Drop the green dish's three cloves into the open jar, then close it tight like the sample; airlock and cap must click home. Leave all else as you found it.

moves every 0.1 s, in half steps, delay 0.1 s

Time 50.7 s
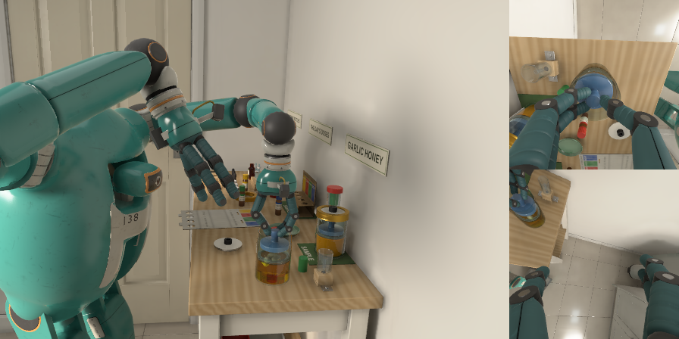C513 R485546403547588490536470412126t500425645i512573647m488573647e421523350 L516585460502600502401502487011t500516645i512488646m488487645e498523531

hold
hold
Lt500486495i500511496m500512495
Lt500495499i500504499m500504499
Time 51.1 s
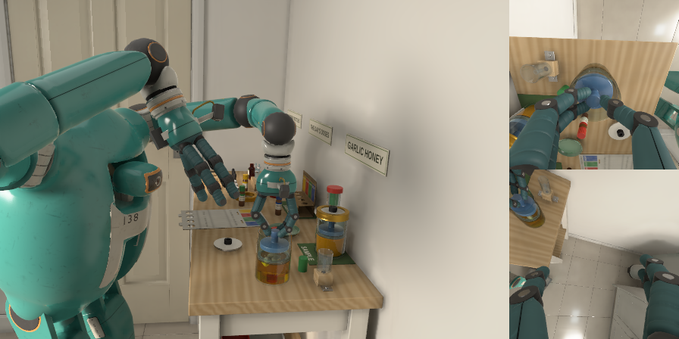C513 R485546403547588490536470412126t500425645i512573647m488573647e421523350 L516585460502600502401502487011t500516645i512488646m488487645e498523531

Lt500501500i500499500m500499500
Lt500502499i500498500m500498500
Lt500503499i500497499m500497499
Li500497500m500497500
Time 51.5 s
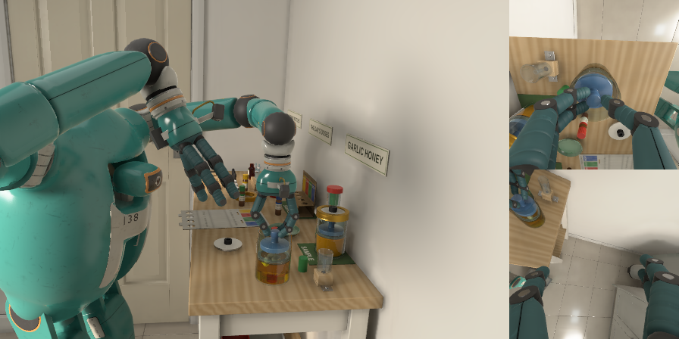C513 R485546403547588490536470412126t500425645i512573647m488573647e421523350 L516585460502600502401502487015t500518645i512486646m488485646e498523531

Li500496500m500497500
Li500496501m500497501
L500498502t500501501m500497501
L498484502
